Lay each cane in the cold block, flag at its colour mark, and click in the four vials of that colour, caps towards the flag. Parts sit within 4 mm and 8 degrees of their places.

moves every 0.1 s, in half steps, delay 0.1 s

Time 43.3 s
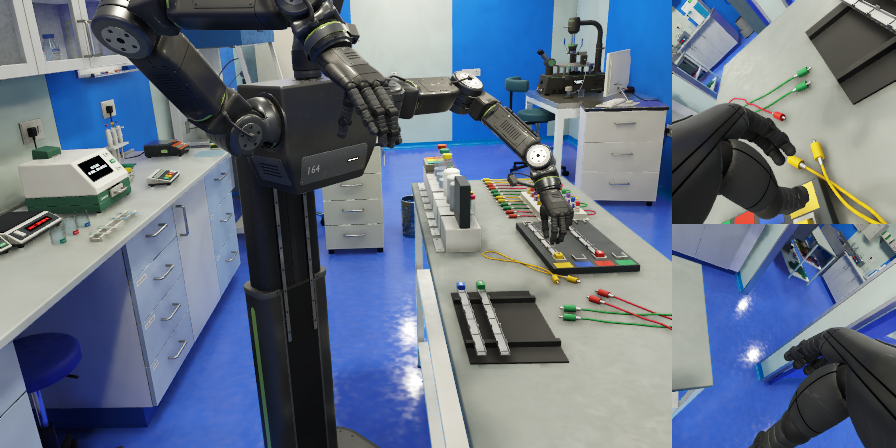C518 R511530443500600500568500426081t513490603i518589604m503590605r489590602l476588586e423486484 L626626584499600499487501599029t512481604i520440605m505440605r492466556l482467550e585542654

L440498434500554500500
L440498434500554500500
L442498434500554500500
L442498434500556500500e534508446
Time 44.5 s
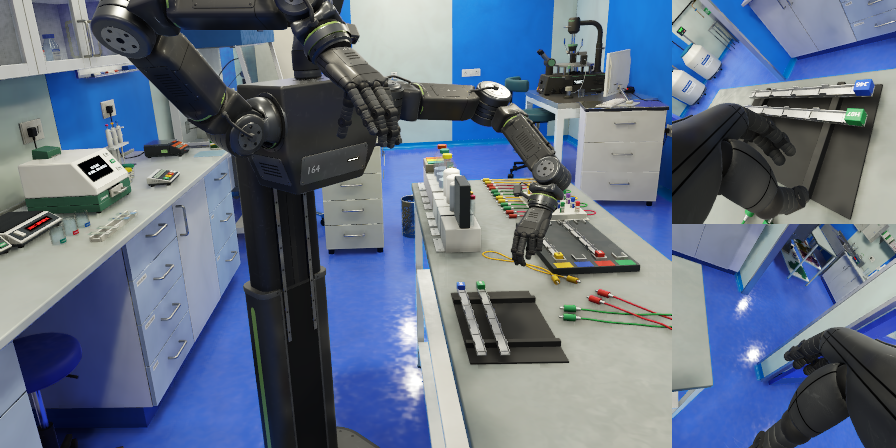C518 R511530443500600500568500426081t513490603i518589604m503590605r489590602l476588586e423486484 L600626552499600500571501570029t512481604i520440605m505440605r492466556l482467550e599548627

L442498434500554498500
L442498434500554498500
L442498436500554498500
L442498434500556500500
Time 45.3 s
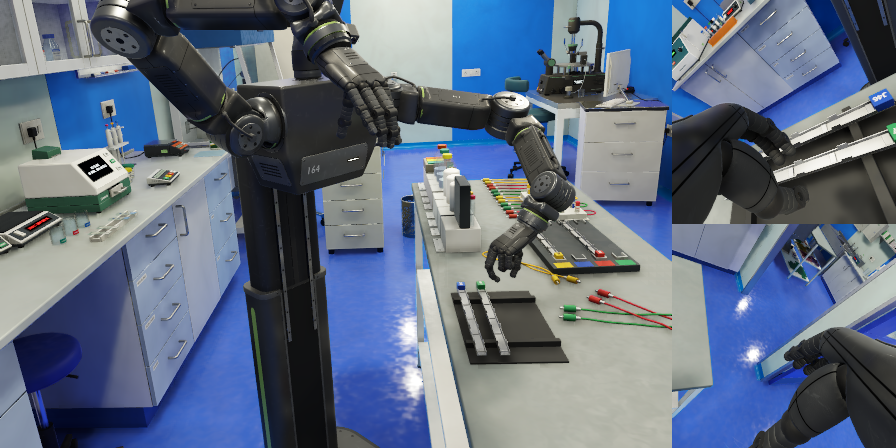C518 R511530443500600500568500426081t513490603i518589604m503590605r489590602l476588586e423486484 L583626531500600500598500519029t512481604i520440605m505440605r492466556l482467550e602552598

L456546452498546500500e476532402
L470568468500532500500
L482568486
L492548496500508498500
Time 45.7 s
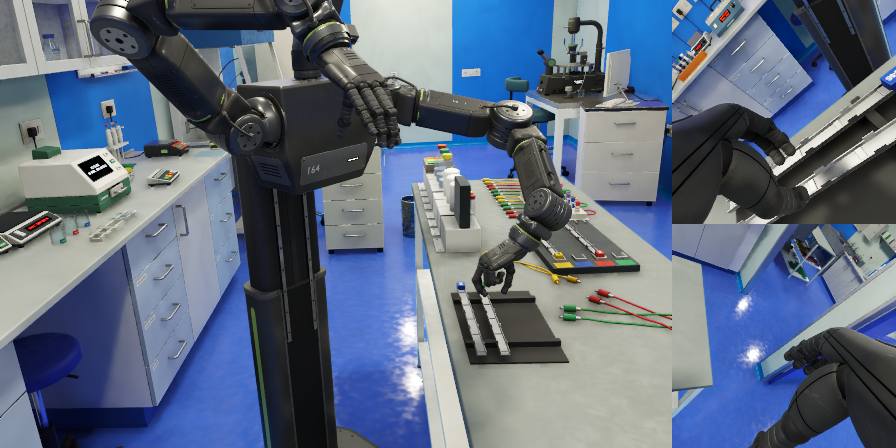C518 R511530442500600500568500426081t513490603i518589604m503590605r489590602l476588586e423486484 L576633524499600500600501496029t512481604i520440605m505440605r492466556l482467550e598557585

hold
hold
hold
hold
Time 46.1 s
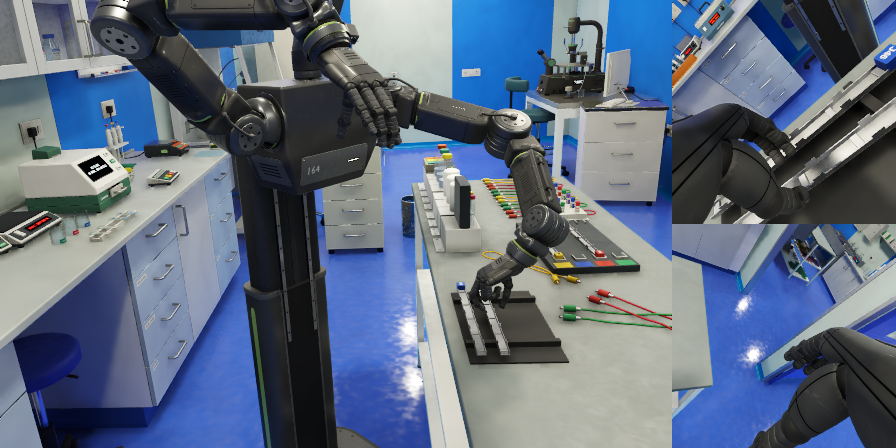C518 R511530443500600500568500426081t513490603i518589604m503590605r489590602l476588586e423486484 L576638523500600500600500494029t512481604i520440605m505440605r492466556l482467550e597559584

hold
hold
hold
L500500504
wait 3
L498508502
L498516504
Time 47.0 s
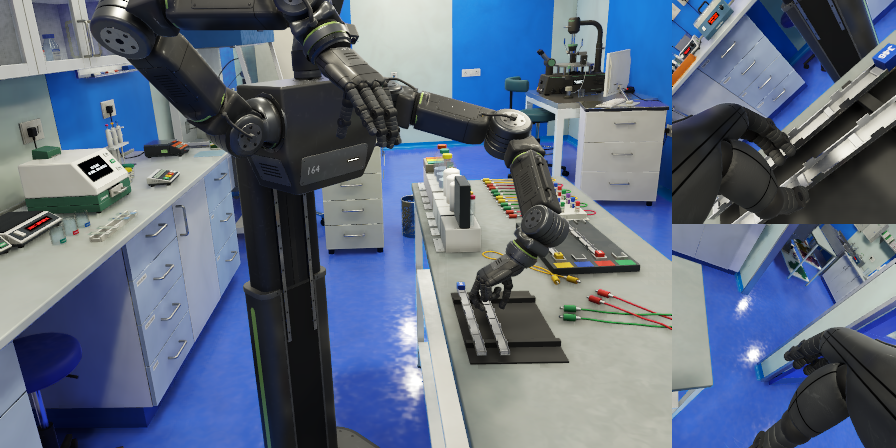C518 R511530443500600500568500426081t513490603i518589604m503590605r489590602l476588586e423486484 L576638523500600500600500494029t512481604i520440605m505440605r492466556l482467550e597559584

L498524504
L498528502
L498526502
L498522502
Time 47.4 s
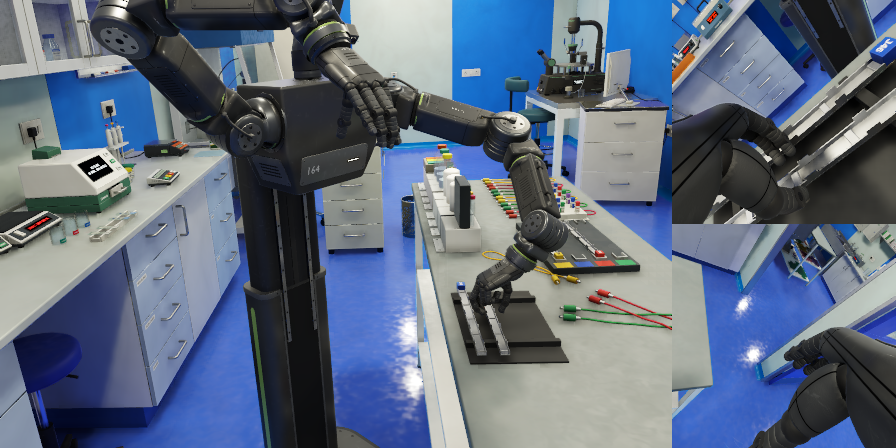C518 R511530443500600500568500426081t513490603i518589604m503590605r489590602l476588586e423486484 L576642524500600500600500494029t512481604i520440605m505440605r492466556l482467550e596562583

L500514502
hold
hold
L498500502
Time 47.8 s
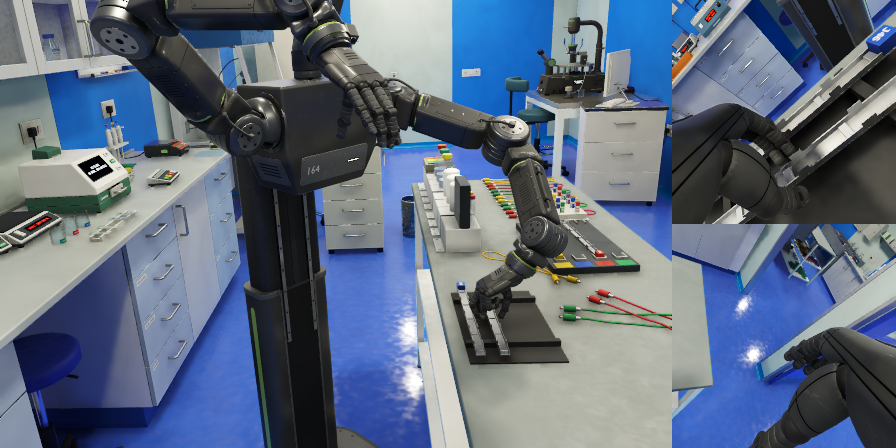C518 R511530443500600500568500426081t513490603i518589604m503590605r489590602l476588586e423486484 L576644524500600500600500494029t512481604i520440605m505440605r492466556l482467550e596563582

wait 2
Lt500496500i500505500m500505500
hold
Lt500496500i500506500m500505500
Lt500497500i500506500m500505500
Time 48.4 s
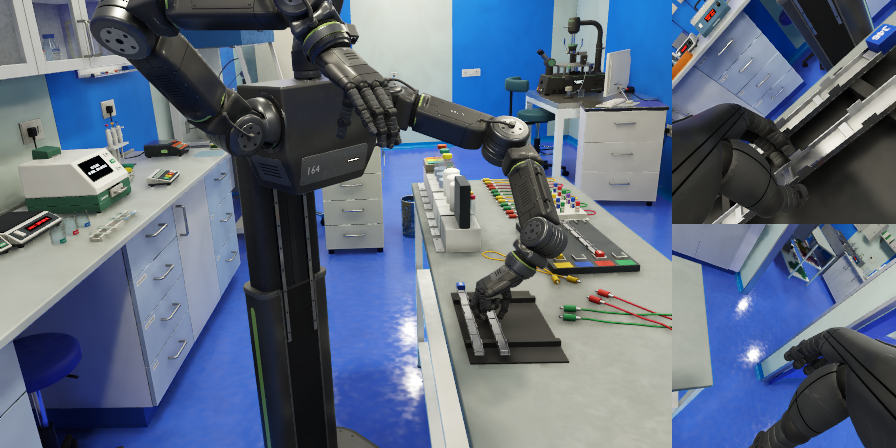C518 R511530443500600500568500426081t513490603i518589604m503590605r489590602l476588586e423486484 L576644523500600500600500494022t513478604i520444605m505445605r492466556l482467550e596563582

Lt500497500
Lt500497501
Lt500499500
Lt501495499i499503499m500503499r500500499l500500499
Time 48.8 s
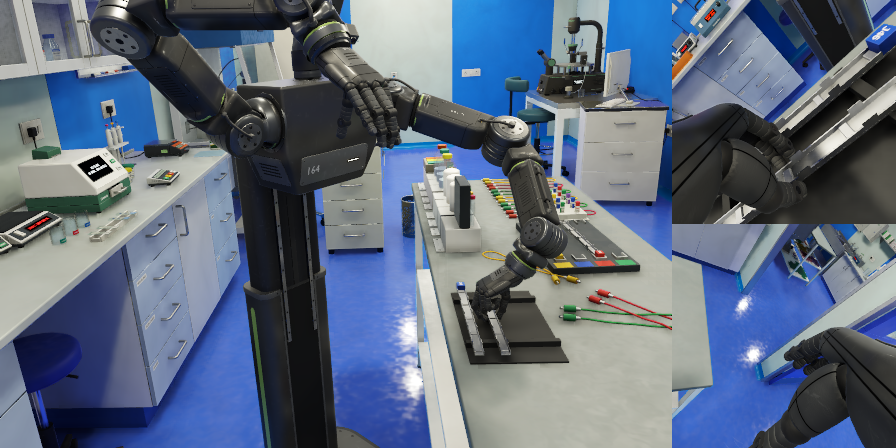C518 R511530443500600500568500426081t513490603i518589604m503590605r489590602l476588586e423486484 L576644523500600500600500494016t513476605i520448606m505448606r492466555l482467550e596563582

Lt501490497i499506498m500505498r500500497l500500498
Ll501500498
Lt501489497i499507498m500506498l501500498
Lr500500498l501500498
Lr500500498l500500498
Lr500500498l500500498
hold
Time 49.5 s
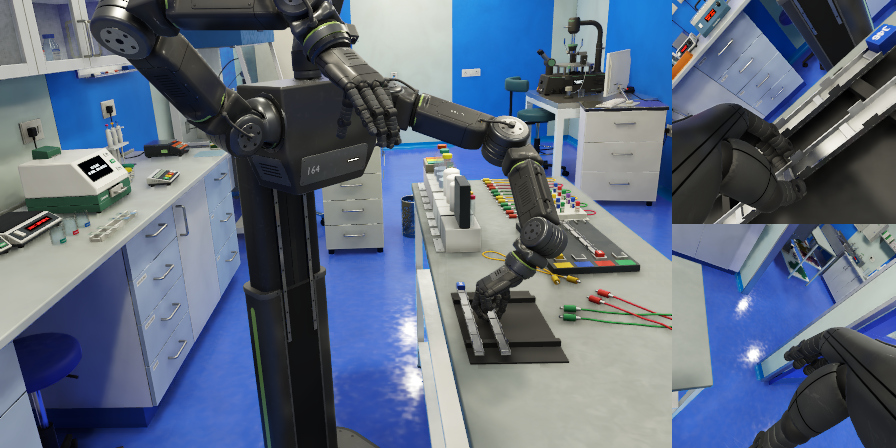C518 R511530443500600500568500426081t513490603i518589604m503590605r489590602l476588586e423486484 L576644523500600500600500494014t513476604i520450605m506449605r492466551l482467545e596563582

Lm499505498r499500498l500500498
hold
L500486502
L500464502r500499498l500499499
L504440508498490500500e520460524
L514426518500474500500
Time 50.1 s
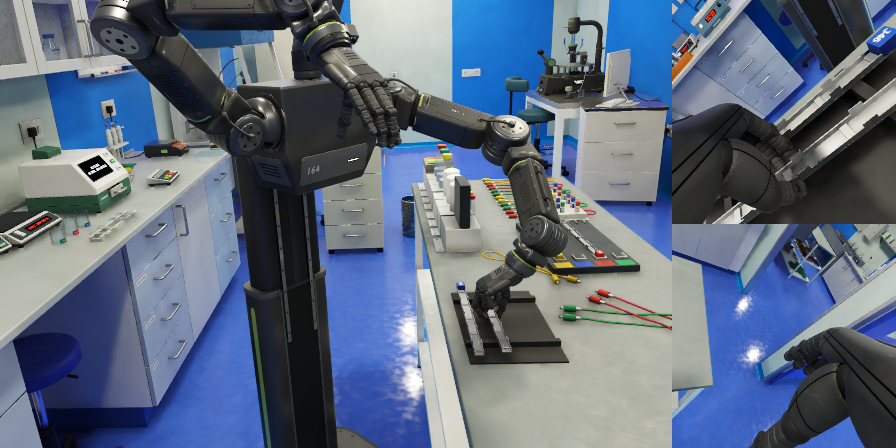C518 R511530443500600500568500426081t513490603i518589604m503590605r489590602l476588586e423486484 L576643523500600500600500494014t513476604i520449605m505449605r491466549l482467544e596562583

L528430532500460502500
L542448548500452502500
L552468558500448502500
L558484564500446502500
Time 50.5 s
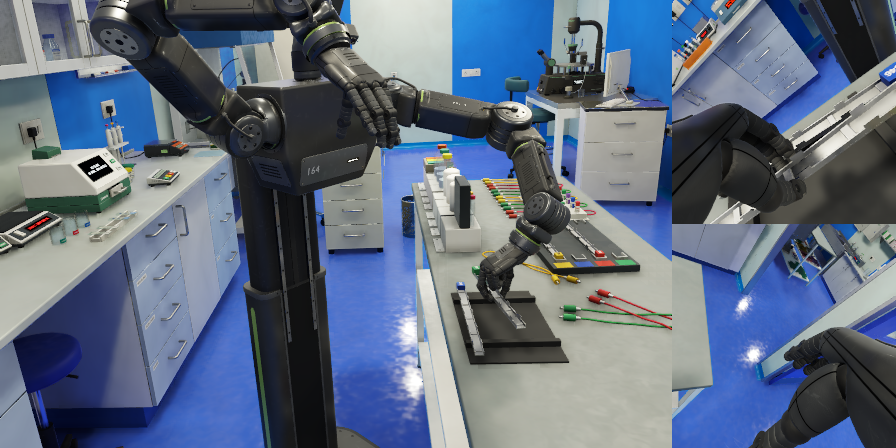C518 R511530443500600500568500426081t513490603i518589604m503590605r489590602l476588586e423487484 L580632528500600500599500513014t513476604i520450605m505449605r492466548l482466544e601555596

L560494564500446502500
L560498566500446500500e502486590
L560500566500446500500e498484586
L560498566500446500500
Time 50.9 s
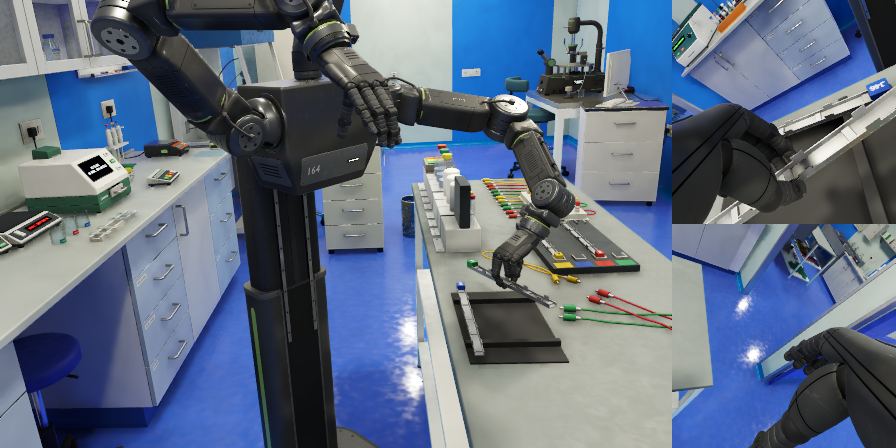C518 R511530443500600500568500426081t513490603i518589604m503590605r489590602l476588586e423487484 L589631538499600500591501541014t513476604i520450605m505449605r492466548l482466544e602552611

L560500566500446500500
L560498566500446500500
L560500566500446500500
L560498566500446500500
